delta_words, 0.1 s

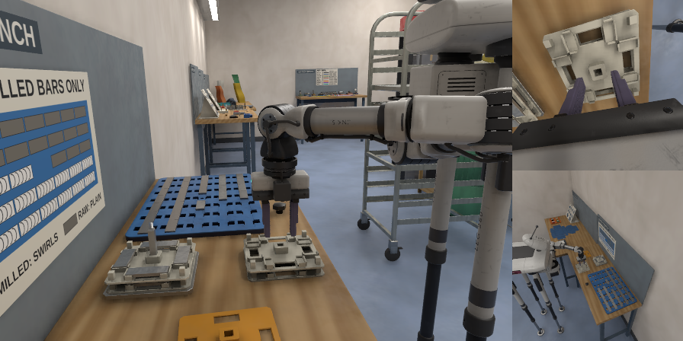R 41 306 709, 0 100 0, 100 0 7, 42. Base. Camera 377, -1 24 97, 100 3 0

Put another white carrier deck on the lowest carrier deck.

R down 5 tipaway 0 B500500500
